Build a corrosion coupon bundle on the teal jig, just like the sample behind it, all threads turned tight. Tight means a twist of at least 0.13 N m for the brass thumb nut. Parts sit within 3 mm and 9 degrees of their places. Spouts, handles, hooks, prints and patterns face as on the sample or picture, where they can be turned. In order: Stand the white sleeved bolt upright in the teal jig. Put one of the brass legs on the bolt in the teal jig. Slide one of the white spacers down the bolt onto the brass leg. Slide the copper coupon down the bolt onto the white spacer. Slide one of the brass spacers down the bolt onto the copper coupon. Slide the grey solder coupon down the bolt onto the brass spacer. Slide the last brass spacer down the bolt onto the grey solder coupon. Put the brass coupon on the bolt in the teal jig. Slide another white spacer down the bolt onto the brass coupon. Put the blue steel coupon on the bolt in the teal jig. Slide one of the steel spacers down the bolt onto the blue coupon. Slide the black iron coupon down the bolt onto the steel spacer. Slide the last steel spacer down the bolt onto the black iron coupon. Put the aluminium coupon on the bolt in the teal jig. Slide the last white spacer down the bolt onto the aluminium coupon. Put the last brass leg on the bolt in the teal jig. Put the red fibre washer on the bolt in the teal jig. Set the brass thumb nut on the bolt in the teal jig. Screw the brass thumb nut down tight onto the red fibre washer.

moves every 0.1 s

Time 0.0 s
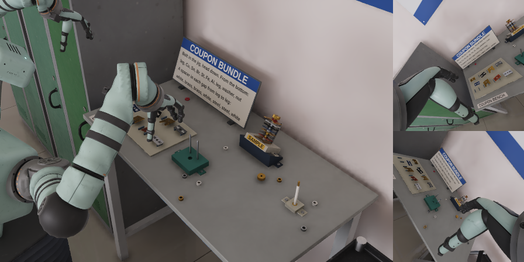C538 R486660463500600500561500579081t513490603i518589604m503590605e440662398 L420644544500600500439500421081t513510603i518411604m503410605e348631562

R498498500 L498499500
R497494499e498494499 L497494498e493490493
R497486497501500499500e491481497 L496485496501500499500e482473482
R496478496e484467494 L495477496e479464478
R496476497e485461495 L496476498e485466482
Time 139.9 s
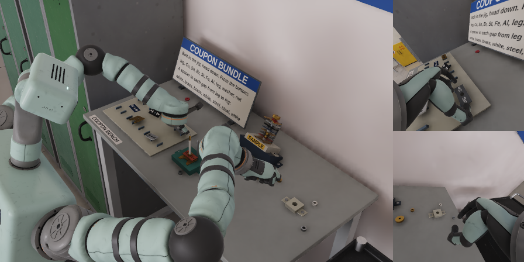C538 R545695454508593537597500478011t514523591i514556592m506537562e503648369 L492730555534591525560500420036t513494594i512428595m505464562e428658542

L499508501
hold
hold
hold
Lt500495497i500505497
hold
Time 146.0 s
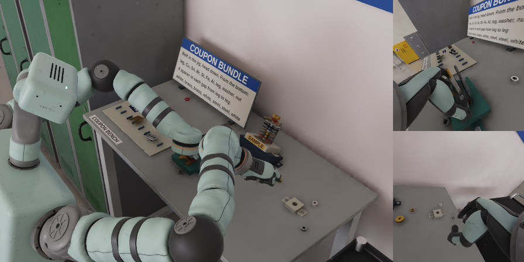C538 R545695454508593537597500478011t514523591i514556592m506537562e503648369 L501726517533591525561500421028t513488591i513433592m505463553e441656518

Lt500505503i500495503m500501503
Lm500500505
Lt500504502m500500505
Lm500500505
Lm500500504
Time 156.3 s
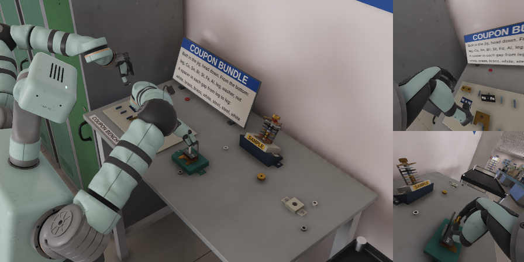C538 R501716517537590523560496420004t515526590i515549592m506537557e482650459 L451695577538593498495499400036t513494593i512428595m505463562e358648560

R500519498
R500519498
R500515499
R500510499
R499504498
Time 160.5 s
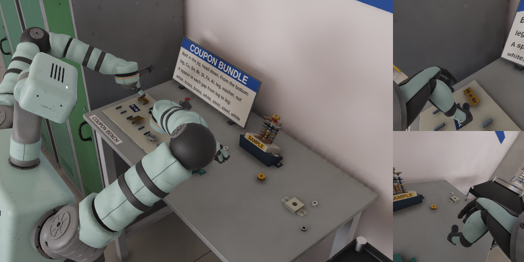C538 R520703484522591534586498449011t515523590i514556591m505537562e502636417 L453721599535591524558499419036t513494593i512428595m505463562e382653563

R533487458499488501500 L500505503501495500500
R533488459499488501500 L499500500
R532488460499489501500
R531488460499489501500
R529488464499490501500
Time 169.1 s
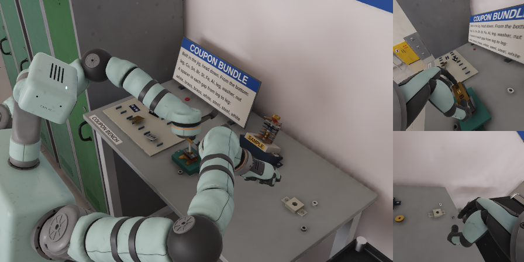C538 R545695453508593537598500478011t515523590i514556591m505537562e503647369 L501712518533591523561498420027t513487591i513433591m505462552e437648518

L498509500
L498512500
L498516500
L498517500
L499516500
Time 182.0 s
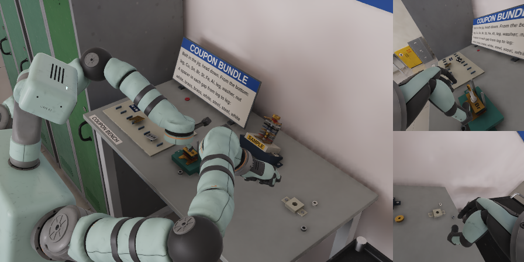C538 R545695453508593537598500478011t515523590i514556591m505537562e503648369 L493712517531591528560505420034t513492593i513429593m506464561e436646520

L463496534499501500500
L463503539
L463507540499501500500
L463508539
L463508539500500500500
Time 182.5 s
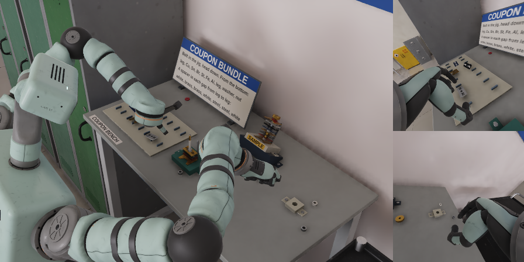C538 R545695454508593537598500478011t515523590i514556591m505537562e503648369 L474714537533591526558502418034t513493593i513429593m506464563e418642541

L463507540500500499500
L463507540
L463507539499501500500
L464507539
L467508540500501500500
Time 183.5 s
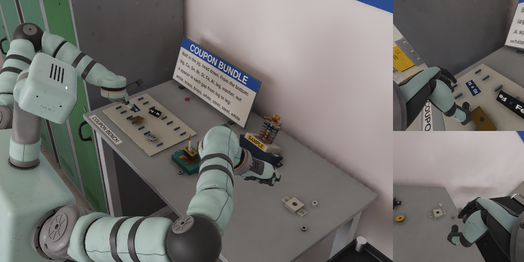C538 R545695454508593537598500478011t515523590i514556591m505537562e503648369 L445723583535591523555500417034t513493593i513429593m506464563e378650562

L501501520
L501499510
hold
hold
hold
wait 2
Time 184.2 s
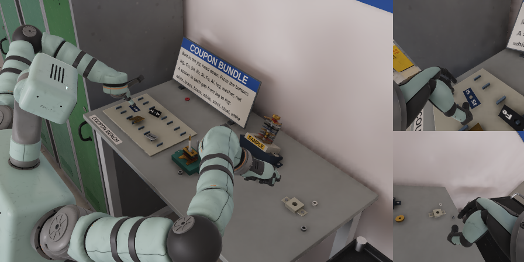C538 R545695454508593537598500478011t515523590i514556591m505537562e503648369 L445724589535591523555499417034t513493593i513429593m506464563e377651563

L500499498
hold
hold
hold
L504507503
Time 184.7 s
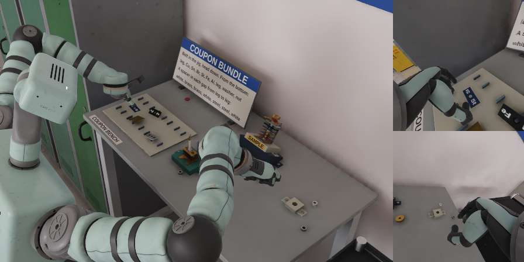C538 R545695454508593537598500478011t515523590i514556591m505537562e503648369 L446725588535591523555499417034t513493593i513429593m506464563e377651563

L508515506
L508518506
L506516504500501500500
L502512501
L499507500
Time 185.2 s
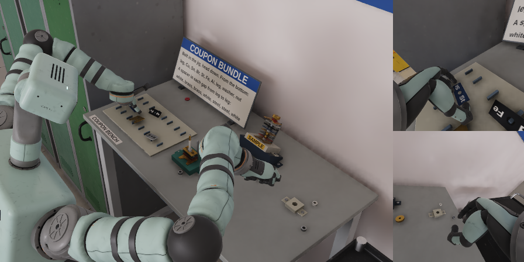C538 R545695454508593537598500478011t515523590i514556591m505537562e503648369 L450733591535591522555500416034t513492592i513428593m506464563e383655564

L498503500
hold
L499503500
hold
Lt498498499i499504499
Lt499495498i500506499
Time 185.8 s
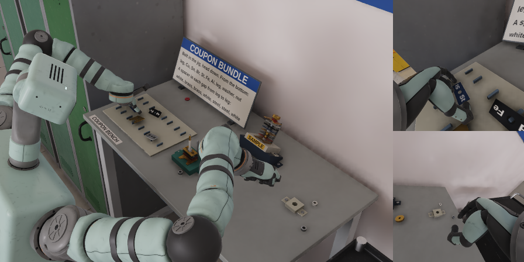C538 R545695453508593537598500478011t515523590i514556591m505537562e503648369 L449734590536591523554500416034t514492592i513428592m506464563e384656564

hold
Lt499496499i500505500
Lt499495500i500505500
hold
Lt499499500i500501500
Lt499497500i500504500m500500498
Lt499495499i500505499m500500497
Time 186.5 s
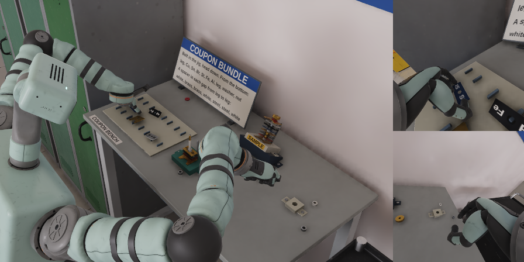C538 R545695453508593537598500478011t515523590i514556591m505537562e503648369 L450734591535591523555500416027t514488591i513433591m506464562e384656564

hold
Lm500500497
Lm500500497
hold
L498500500m500500497
L498497500
L498492500
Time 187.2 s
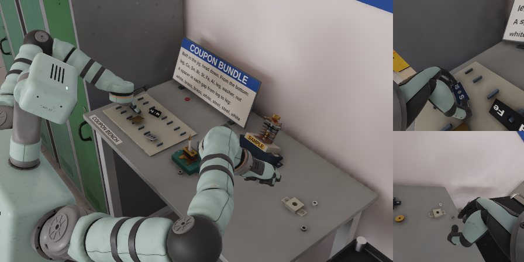C538 R545695454508593537598500478011t515523590i514556591m505537562e503648369 L449733591535591522555500416026t514487591i513433591m506463556e384656564

L500485499i501506499m500500498
L502479494
L510478481500499500500
L519478468m500499498
L524480460500499500500
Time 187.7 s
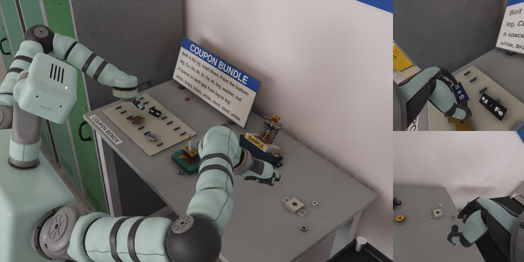C538 R545695454508593537598500478011t515523590i514556591m505537562e503648369 L455723581535591523555500417027t513487591i513433591m506463553e387651562

L525481458500499500500
L525481457500499500500
L525481457500499500500
L524481458500499500500
L524481458500499500500
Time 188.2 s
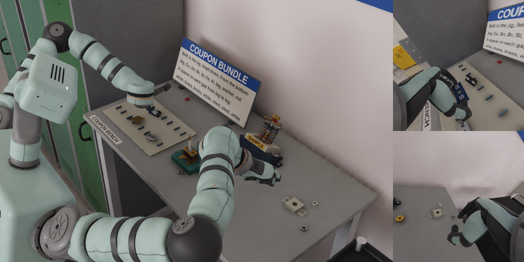C538 R545695454508593537598500478011t515523590i514556591m505537562e503648369 L470713557535591524557500418027t513487591i513433591m506462553e404643552

L525481458500499500500
L525482458500499500500
L525485457499499500500
L525488456499499499500
L525492456500499499500
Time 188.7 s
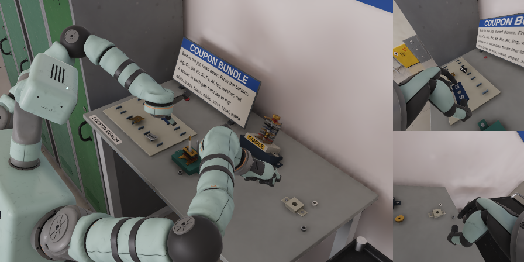C538 R545695453508593537598500478011t515523590i514556591m505537562e503648369 L484706533534591525559500420027t513487591i513433591m506462553e421639536

L525495458500499500500
L523498461
L520500466
L514500475500500499500
L508499483
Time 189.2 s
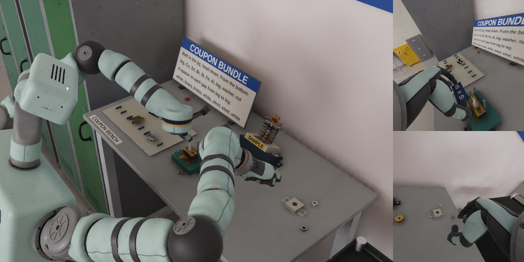C538 R545695453508593537598500478011t515523590i514556591m505537562e503648369 L496706515533591526560501420027t513487591i513433591m506462553e434642518

L503499492
hold
hold
hold
hold
L499498500
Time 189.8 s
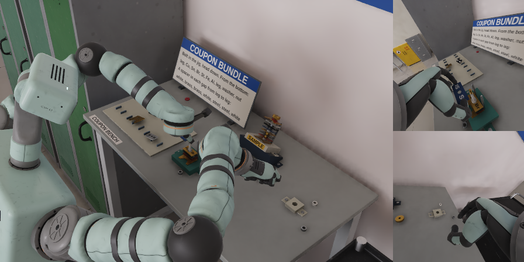C538 R545695453508593537598500478011t515523590i514556591m505537562e503648369 L496706514534591525560500420027t513487591i513433591m506462553e435642517

L502499502500499499500
L507500507501499498500
L509502509501499498500
L508502507
L504503505
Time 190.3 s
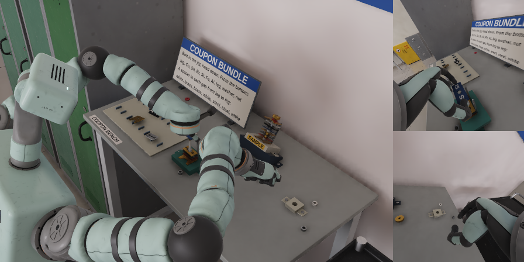C538 R545695454508593537598500478011t515523590i514556591m505537562e503648369 L501707517535590527561500421027t513487591i513433591m506462553e437645516

L500504502
L499505500
L498506500
L498507500
L499508500
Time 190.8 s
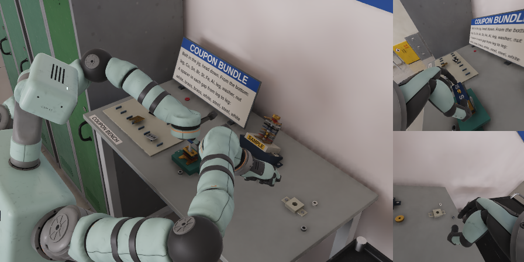C538 R545695453508593537598500478011t515523590i514556591m505537562e503648369 L501711517535590527561500421027t513487591i513433591m506462553e438647517

L499509500e505512504
L498511501
L498512501
L498514500
L498512500
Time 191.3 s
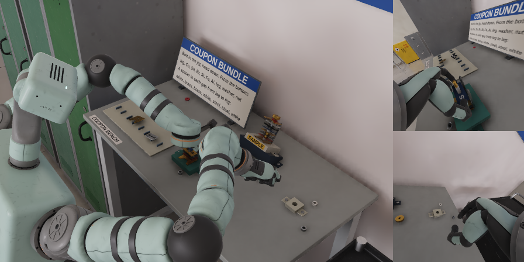C538 R545695453508593537598500478011t515523590i514556591m505537562e503647369 L501719517535590527561500421027t513487591i513433591m506462553e440652518

L498508500
L499504500
Lt501496499
hold
hold
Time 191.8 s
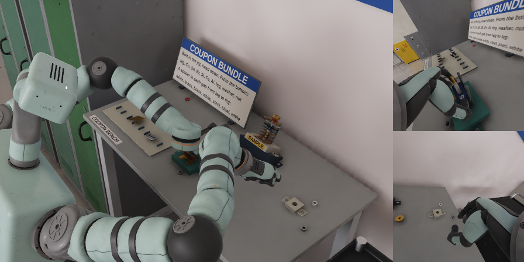C538 R545695453508593537598500478011t515523590i514556591m505537562e503647369 L501721517535590527561500421027t514487591i513433591m506462553e440654519

hold
hold
L497498501
hold
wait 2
Lt500498500i500503500
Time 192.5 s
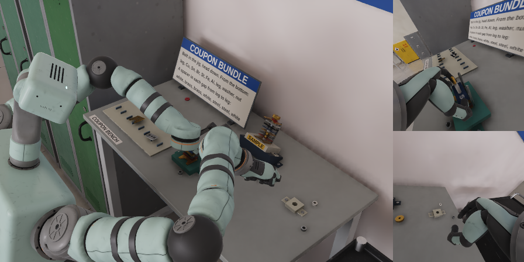C538 R545695453508593537598500478011t515523590i514556591m505537562e503647369 L501721518535590527561500421027t514487591i513433591m506462553e440654519

Lt499500500i500501500
Lt499501500i500499500
Lt499502500i500498500
Lt500503500i500497500
Lt500505503i500495503m500501504
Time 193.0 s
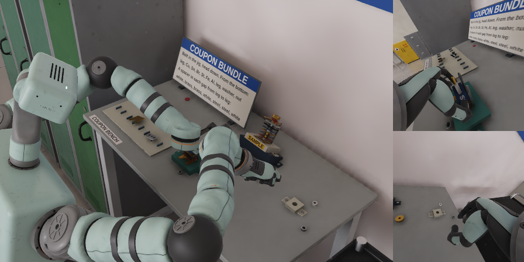C538 R545695453508593537598500478011t515523590i514556591m505537562e503647369 L501721518535590527561500421030t514489591i513432591m506462553e440654519

Lm500502506
Lt499503502m500502506
Lm500500505
L499498501m500499504
L499497501
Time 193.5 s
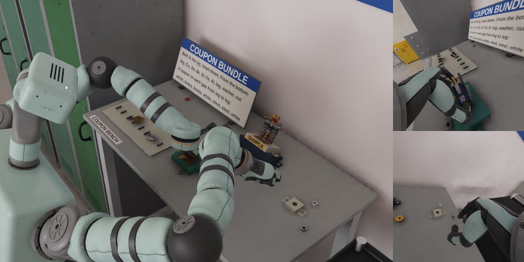C538 R545695453508593537598500478011t515523590i514556591m505537562e503647369 L501721518535590527561500421035t513493593i513428594m506464560e440654519

L498496500
hold
Lm500500501
hold
hold
L497494499t500495497i500506497
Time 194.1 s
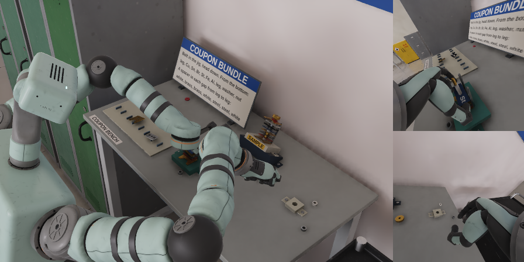C538 R545695453508593537598500478011t515523590i514556591m505537562e503647369 L500720518535590527561500421035t513493593i513428594m506463562e440653519

L495489498t501489497i501511497
L492482495500501500500t501488498i500511498
L489481491500503500500t501490499i500506499
L484497484500506500500t500498500i500505500
L480515477499509501500i500504500
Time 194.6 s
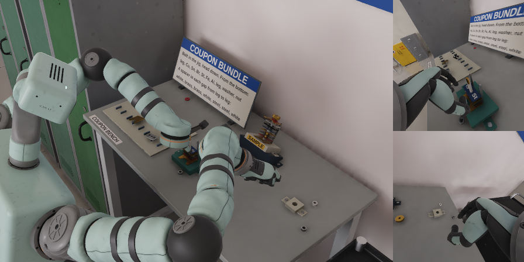C538 R545695453508593537598500478011t515523590i514556591m505537562e503647369 L495716512537590524556500417017t514481591i514440592m506463562e437648519

L481522477499509502500
L484521481500507501500t500499500i500502500
L488516485500505501500t501496500
L491510490499504501500t501496498i501505498m500500499
L495504495t501498500i500501500m499500500
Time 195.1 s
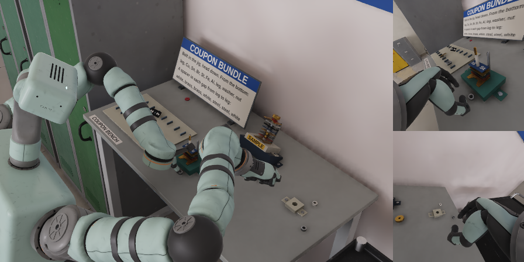C538 R545695453508593537598500478011t515523590i514556591m505537562e503647369 L489725503538591519546500411013t514479590i515445591m506463562e439651519

Lt500497499i500503499
Lt500499501i500498501
hold
L499500500t500501500
L502505502
L506510504
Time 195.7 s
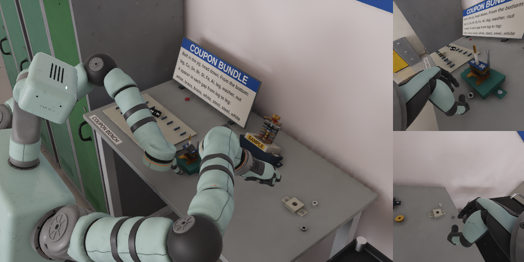C538 R545695453508593537598500478011t515523590i514556591m505537562e503647369 L489727503537591519546500411012t514478591i515443592m505464562e439652519

L508513504
L507515504
L504513503
L501510501
L499507500
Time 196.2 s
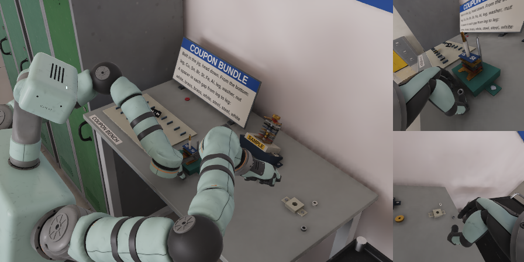C538 R545695453508593537598500478011t515523590i514556591m505537562e503647369 L493735505537591519546500411013t514478590i515443592m505464562e442658518

L498504500
L498502500
hold
Li499499500
hold
Lt500498501i500502501
Lt500496501i500504501
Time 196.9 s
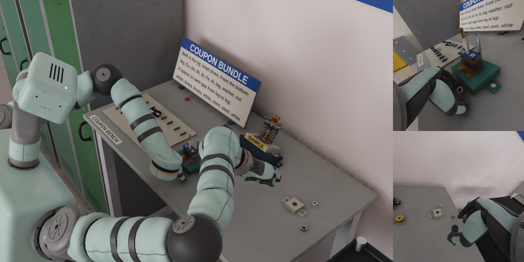C538 R545695453508593537598500478011t515523590i514556591m505537562e503647369 L493736505538591519546500411012t515478590i514443591m505464562e442659518

hold
L499501501t499496500i500505500
Lt499497500i500505500
hold
Lt499498500i500505500
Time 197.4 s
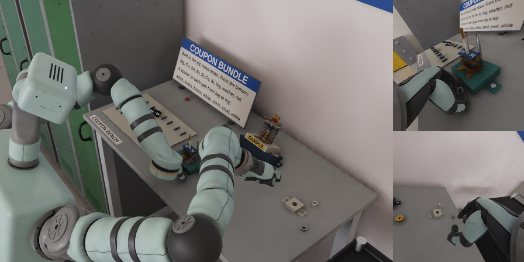C538 R545695453508593537598500478011t515523590i514556591m505537562e503647369 L493736505538591519546500411005t515474590i515449591m505464562e442659518

Lt499499500i500503500
Lt499500499i500501499m501500500
Lt500498498i501502498m501500497
Lt500498499
Lt500497499i501503499
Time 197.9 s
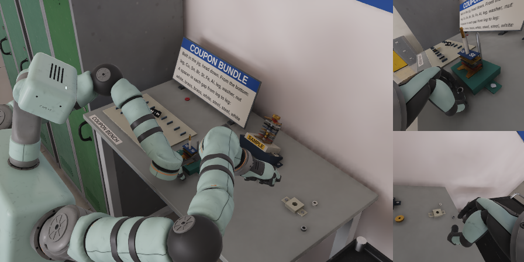C538 R545695453508593537598500478011t515523590i514556591m505537562e503647369 L493736505538591519546500411004t515474589i516451590m506464560e442659518

Li500503500m500500497
hold
hold
L499497500t500497500m500500497
L498493500
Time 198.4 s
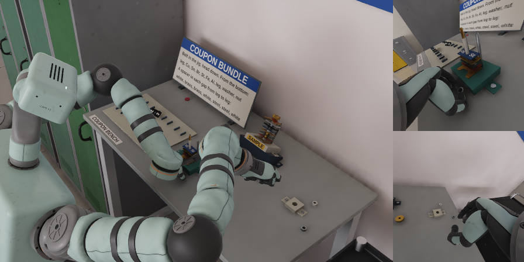C538 R545695453508593537598500478011t515523590i514556591m505537562e503647369 L493736505537591519546500411004t515474590i515451591m506464557e442659518

L498487500
L498482500500499500500t500498499m500499500
L499473500500496500500e496489499
L500465502500494500500m500500502
L502460508500493500500
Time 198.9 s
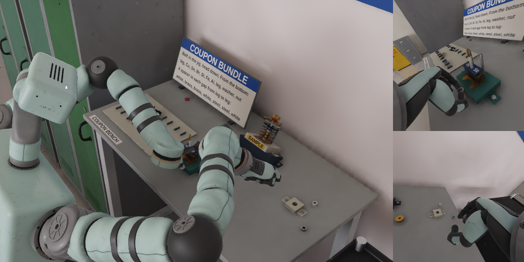C538 R545695453508593537598500478011t515523590i514556591m505537562e503647369 L493724505536591521550500414004t515473590i515451591m506463556e440652518

L505459514500493500500
L506465517500493500500
L506473518500494500500
L505481515501496499500
L503486511501498499500
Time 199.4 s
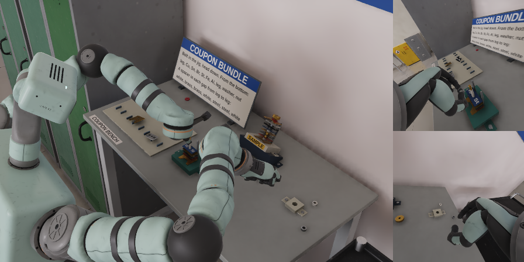C538 R545695454508593537598500478011t515523590i514556591m505537562e503647369 L496708513534591525560500420004t515473590i515451591m506463557e436644517

L501493506
hold
hold
hold
hold
L502500504502500499500
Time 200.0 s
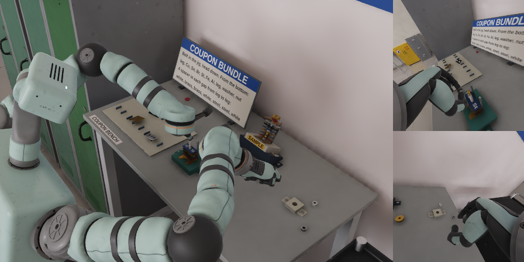C538 R545695453508593537598500478011t515523590i514556591m505537562e503647369 L497706515534591526560500420004t515473590i515451591m506463557e435643517

L505502507504500499500
L505504506
L503505503
L500505501
L498504501500500499500
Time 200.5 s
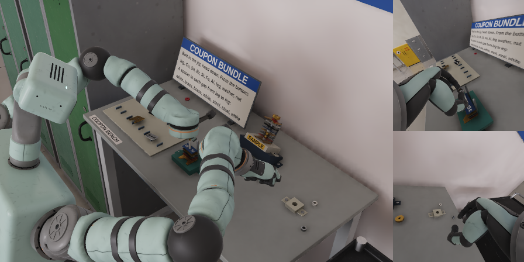C538 R545695453508593537598500478011t515523590i514556591m505537562e503647369 L500709517534589529560502420004t515473590i515451591m506463557e437646516

L498505500
L498506500
L499507500
L499508500
L498510501
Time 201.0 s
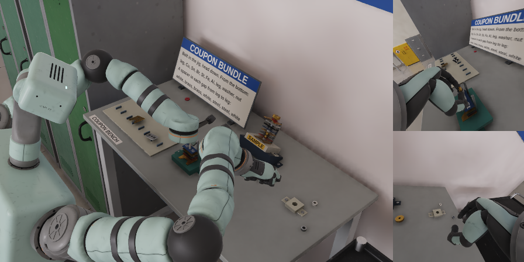C538 R545695453508593537598500478011t515523590i514556591m505537562e503647369 L500713517535589529560502420004t515473590i515451591m506463557e438648517

L498511501
L498512500
L498511500
L499508500
L499506500
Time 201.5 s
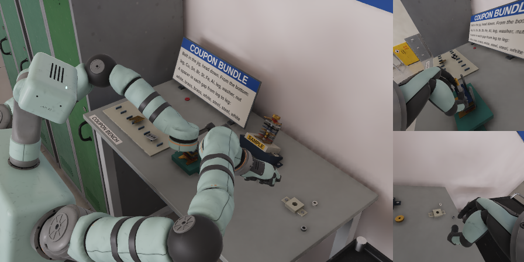C538 R545695453508593537598500478011t515523590i514556591m505537562e503647369 L500720517535589529560502420004t515473590i515451591m506463557e440652518

hold
hold
hold
Lt500499500i500501500
Lt499500500i500501500
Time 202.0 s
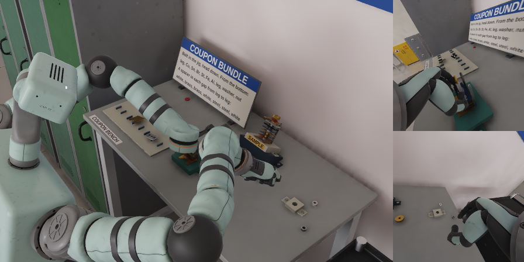C538 R545695453508593537598500478011t515523590i514556591m505537562e503647369 L500721517535589529560502420004t515474590i515451592m506463557e440653518

Lt500501500i500499500
Lt500502500i500498500
Lt500503500i500497500
Lt500503500i500497499
Li499496500m500500502
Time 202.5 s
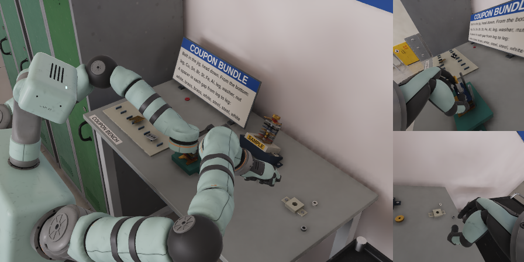C538 R545695453508593537598500478011t515523590i514556591m505537562e503647369 L500721517535589529560502420009t515477590i515448591m506463557e440653518

Li499496500m500500503
Lm500500504
Lm500500503
Lm500500503
hold
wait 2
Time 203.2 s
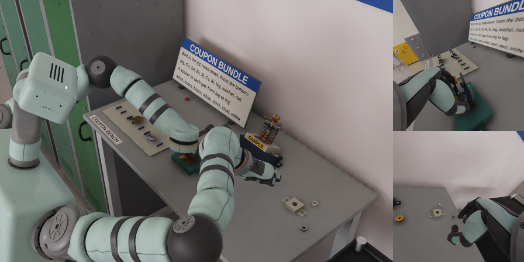C538 R545695453508593537598500478011t515523590i514556591m505537562e503647369 L500721517535589529560502420011t515478590i514444592m506464562e440653518

L496493499
L494486497
L491476495500499500500
L487468497499498501500e491483501
L481472514499496501500
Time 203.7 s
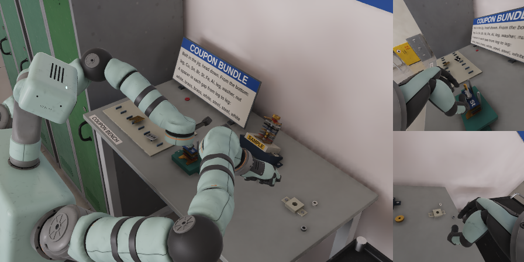C538 R545695453508593537598500478011t515523590i514556591m505537562e503647369 L496711516534589529561502421012t515478590i514444592m506464562e437646518

L476481534499495501500
L475489547498495501500
L476496551498495502500
L477499551499495502500
L477501550499495501500
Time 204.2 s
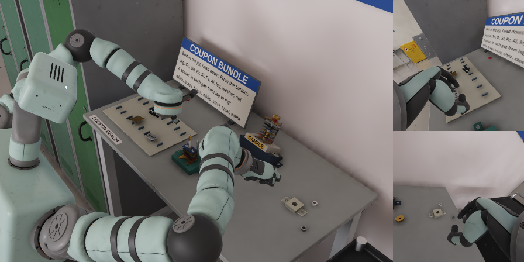C538 R545695454508593537598500478011t515523590i514556591m505537562e503647369 L484707540530591529568501427012t515478590i514444592m506464562e423641534

L477505549499495501500
L478509548499495501500e479511528
L478515547499495501500
L479520546499496501500
L481520542499496500500
